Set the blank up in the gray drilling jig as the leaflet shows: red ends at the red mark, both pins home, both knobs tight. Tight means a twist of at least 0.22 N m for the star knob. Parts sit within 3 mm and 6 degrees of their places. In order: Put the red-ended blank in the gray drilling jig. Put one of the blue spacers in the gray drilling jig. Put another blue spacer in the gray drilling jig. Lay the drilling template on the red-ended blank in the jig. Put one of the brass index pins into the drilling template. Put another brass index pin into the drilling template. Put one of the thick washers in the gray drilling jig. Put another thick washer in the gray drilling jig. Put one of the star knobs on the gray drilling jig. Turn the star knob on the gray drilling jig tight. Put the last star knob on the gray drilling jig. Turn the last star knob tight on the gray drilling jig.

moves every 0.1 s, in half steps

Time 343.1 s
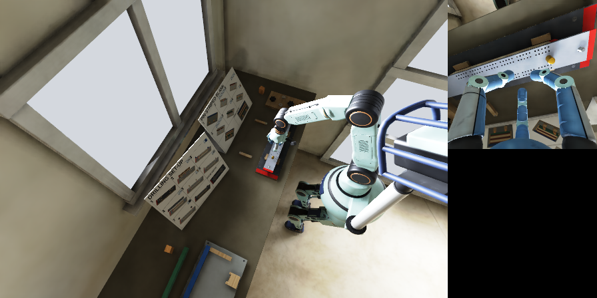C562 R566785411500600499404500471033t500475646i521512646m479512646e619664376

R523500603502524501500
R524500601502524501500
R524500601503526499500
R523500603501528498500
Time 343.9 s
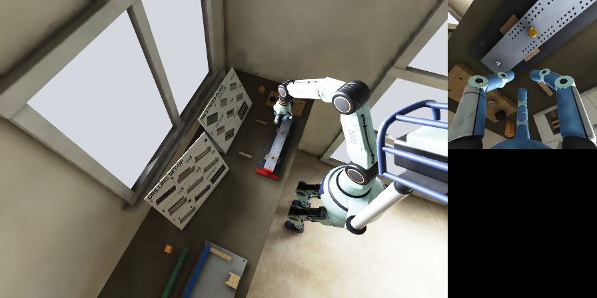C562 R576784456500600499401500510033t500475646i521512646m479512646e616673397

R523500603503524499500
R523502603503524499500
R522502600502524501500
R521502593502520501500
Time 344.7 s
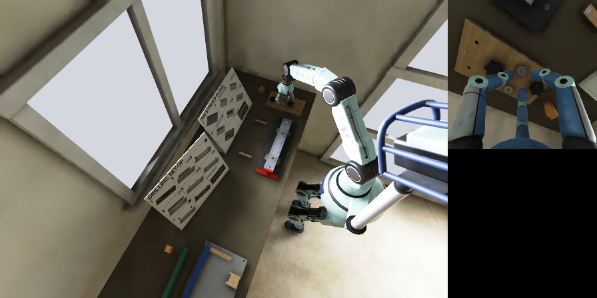C562 R585786492500600500407500537033t500475646i521512646m479512646e617691419

R500516504
R500510500
R500508500
hold
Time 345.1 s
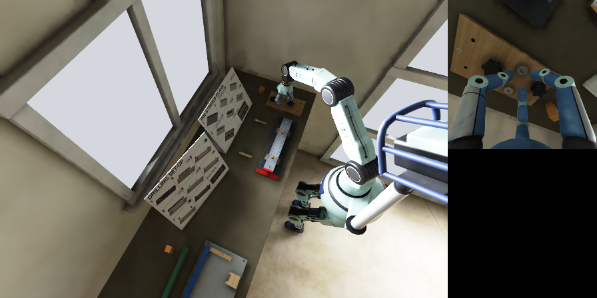C562 R585789493500600501407500538033t500475646i521512646m479512646e617692420

hold
hold
R500502500
hold
R500500500
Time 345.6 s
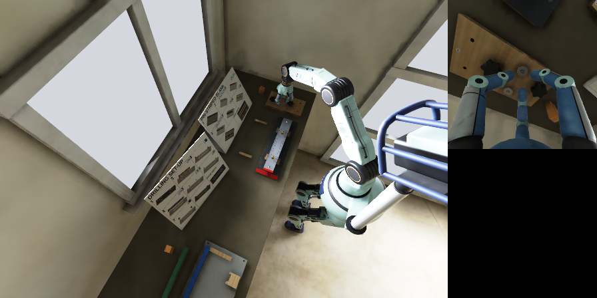C562 R585789493500600501407500538033t500475646i521512646m479512646e617692420

hold
hold
R500518500
R500536500497500501500
R500542500
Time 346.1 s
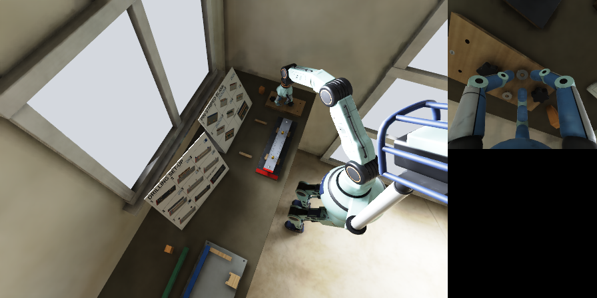C562 R585794493500600500407500538033t500475646i521512646m479512646e616694421

R500536500
R501524498
R500512500
hold
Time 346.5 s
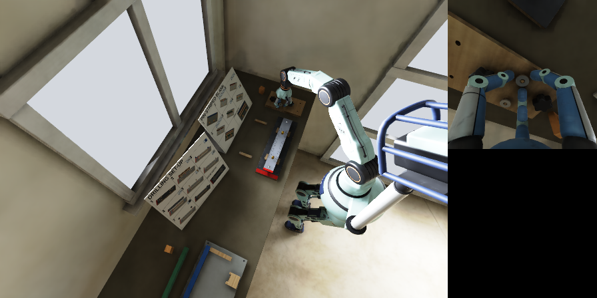C562 R585799493500600499407500538033t500475646i521512646m479512646e616696423

hold
Rt500504500i496498500m504498500
hold
Rt500504500m504498500
Rt500504500i496498500m504498500
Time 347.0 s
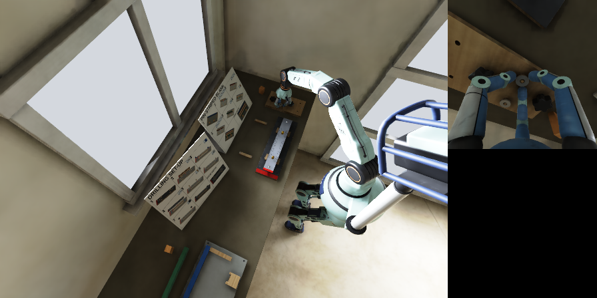C562 R585799493500600500407500538025t500479646i518510646m482510646e616696423

Rt500504500m504498500
Rt500504500i496498500m504498500
Rt500501500i499500500m501499500
Rt500503498i495497497m505497497
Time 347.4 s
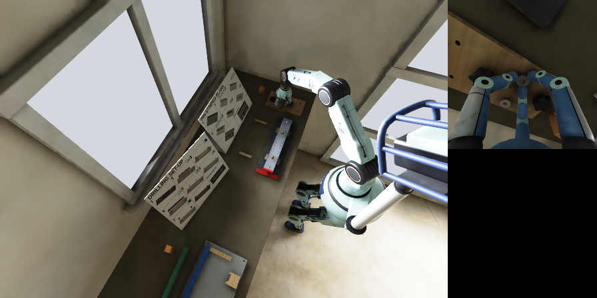C562 R585799493500600500407500538020t500482647i516509647m484509647e616696423

Rt500506497i491495495m509495495
Rt500508496i489493494m511494494
Ri490494495
hold
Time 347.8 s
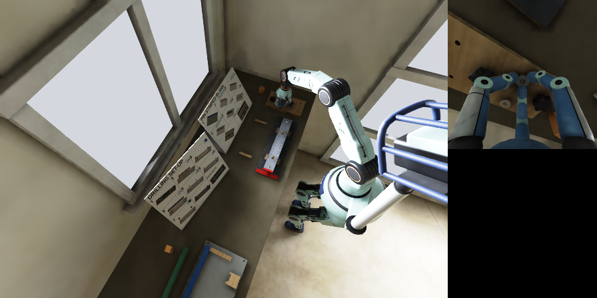C562 R585799493500600500407500538018t500483646i515509646m486508646e616696423

hold
R501474498m510496496
R501450494500496500500
R502442477500476500500
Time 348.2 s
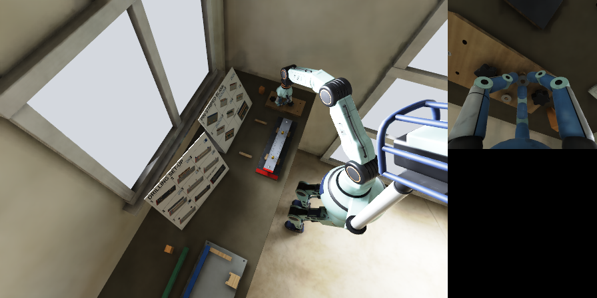C562 R585794492500600500407500536018t500483646i515509646m486508646e617693421

R504448458500454500500
R509462434500436500500
R512478417500426500500
R511490410498420499500
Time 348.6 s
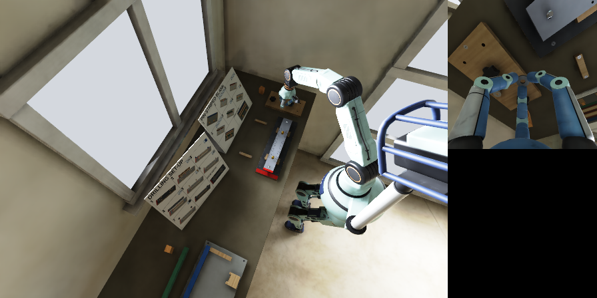C562 R586785479500600501400500493018t500483646i515509646m486508646e619681410

R511498410498420499500
R511504415498426499500
R510506421498436499500
R508512440498452499500
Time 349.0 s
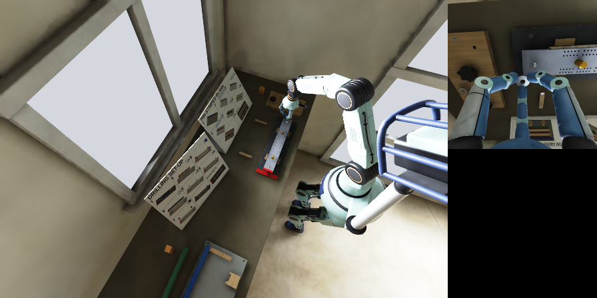C562 R589786461500600501419501441018t500483646i515509646m486508646e621672398

R505518460498466499500
R502518481499484502500
R501514494499496502500
R500510500498500499500
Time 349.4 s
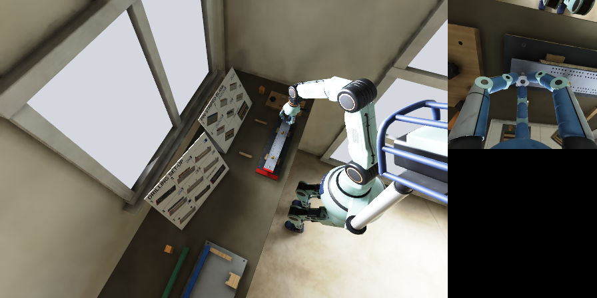C562 R589789455500600501429500429018t500483646i515509646m486508646e621671396

R499508502
R500506500500500500500
Ri490493495m510497495
hold
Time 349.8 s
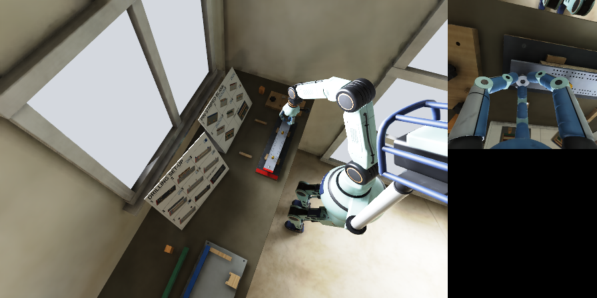C562 R589791455500600500429500429018t500483646i515509646m486508646e621671397

hold
hold
R499500502
R501502503
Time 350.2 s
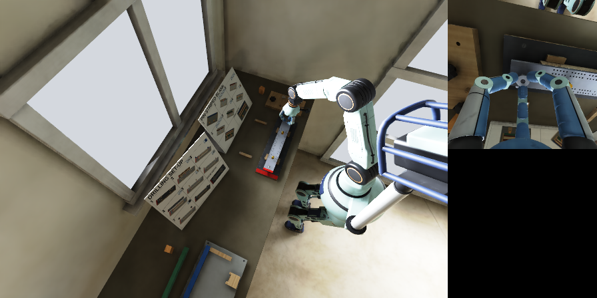C562 R589790455500600500429500429018t500483646i516508646m487509646e621671397

R501504503
R500508500i488495494
R500508500
R500506500
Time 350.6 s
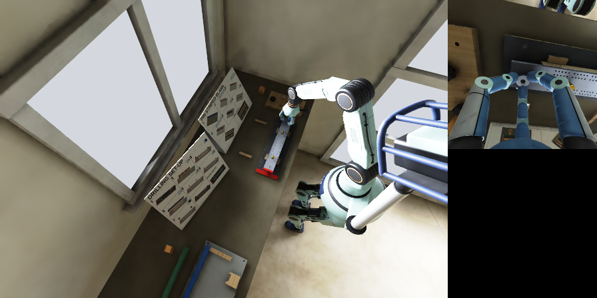C562 R589792455500600500429500429018t500483646i516509646m486509646e620672398

R500504500
hold
R500502500
R500504500
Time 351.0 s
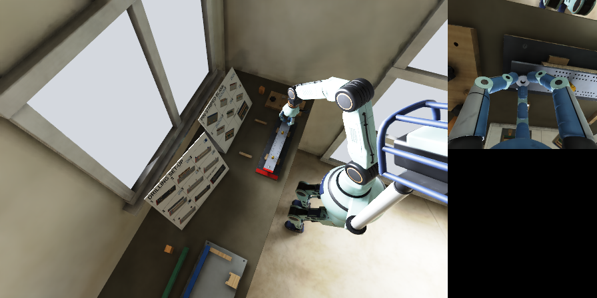C562 R589792455500600500429500429018t500483646i516509646m486509646e620672398

R500504500
hold
R500502500
R500504500
R500504500
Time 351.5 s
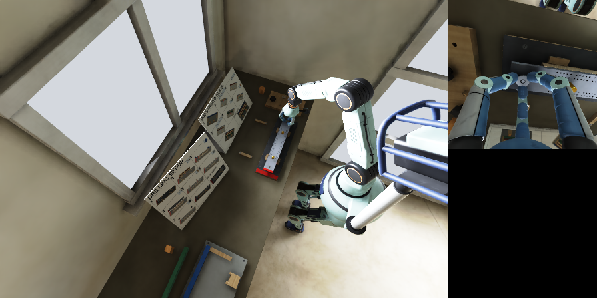C562 R589793455500600500429500429018t500483646i516509646m486509646e620672398

R500500500
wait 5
Rt500503498i494497497m504498498
R500500500500502500500t500499500i499500500m501500500
R500500500500504500500t500498500i502501500m498501500
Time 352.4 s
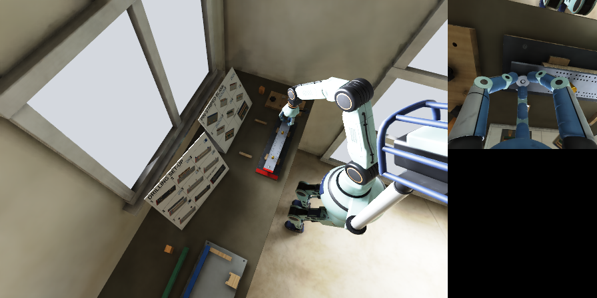C562 R589793455500600500429500430019t500482646i516509646m486509646e620672398

R500498500500504500500t500496500i503502500m497502500
R500494500
R500490500m497502500
Rt500499500i501501500
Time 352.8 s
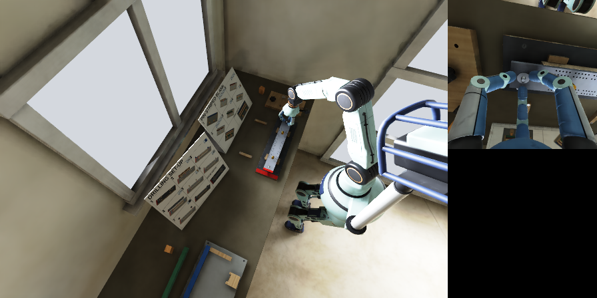C562 R589792455500600500428500431026t500479646i519511646m483510646e620672398

Rt500499501m498501501
Rt500498501i501501501m498501501
hold
R500496500t500498500i502501500m498501500
R501482507500504500500t500498500
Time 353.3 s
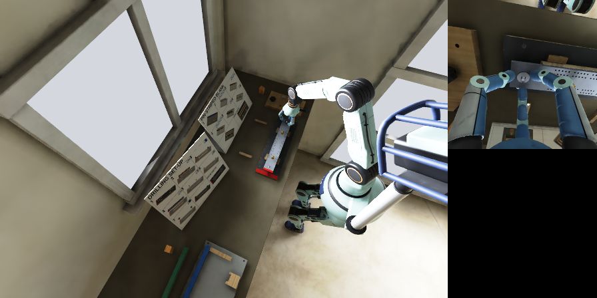C562 R589791455500600500428500431031t500476647i520512647m480512647e620672398

R502468521500508500500
R501468551500518500500m499500500
R501478578500528500500
R504490592500534500500
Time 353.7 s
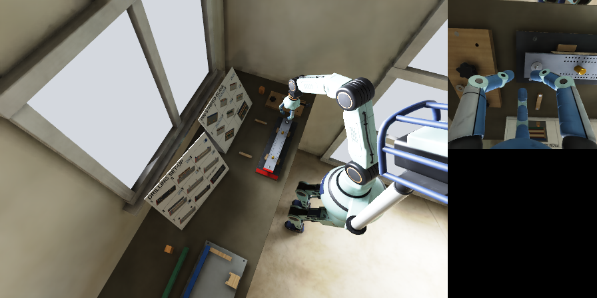C562 R590785465500600500419500441033t500475647i521512646m479512647e621674401

R504496592501536498500
R503498589501536498500
R503500585502536501500
R504502588502538501500
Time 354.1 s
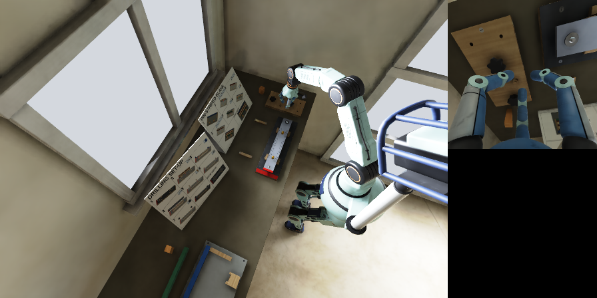C562 R591785485500600500406500465033t500475647i521512646m479512647e620683413

R504502588502536501500
R503504585502532501500
R502506580503530499500
R502514563501524498500
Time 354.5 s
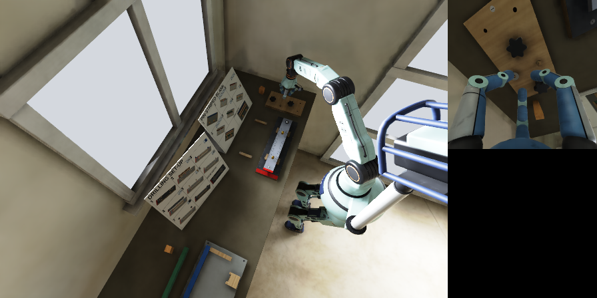C562 R592785503500600500401500490033t500475647i521512646m479512647e620697426

R502518543502514501500
R502516521502506501500
R500514504
R498512499
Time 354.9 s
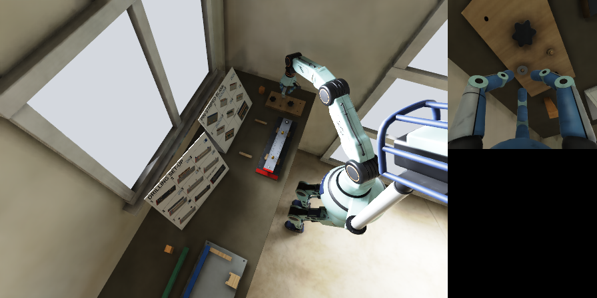C562 R592789509500600500400500497033t500475647i521512646m479512647e620704430

R498508499
R500504500
hold
R500502500
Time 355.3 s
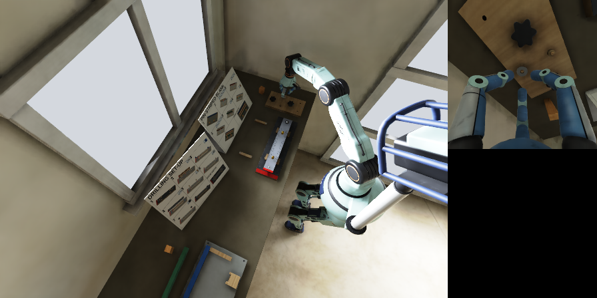C562 R592790509500600500400500497033t500475647i521512646m479512647e620704430

hold
hold
hold
R502518501
R502536501499502502500
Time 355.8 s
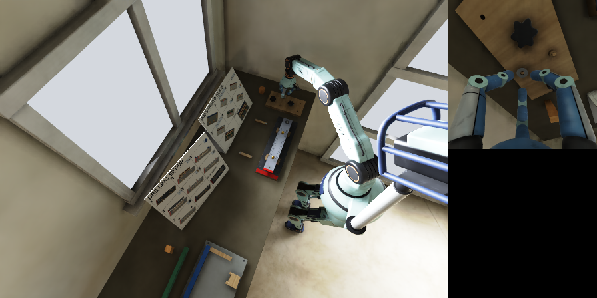C562 R592793509500600500400500497033t500475647i521512646m479512647e620705431

R501540498
R500532500
R500520500
R500512500
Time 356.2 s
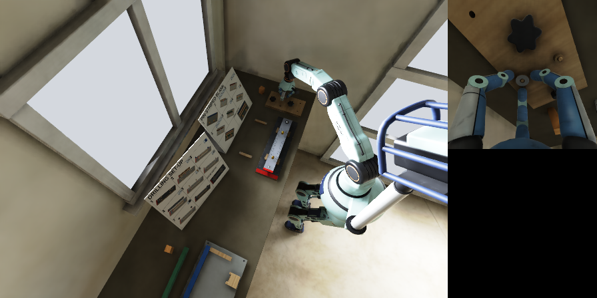C562 R592799509500600500400500497033t500475647i521512646m479512647e620707432

hold
hold
Rt500505500i496498500m504497500
hold
Rt500505500i496498500m505498500
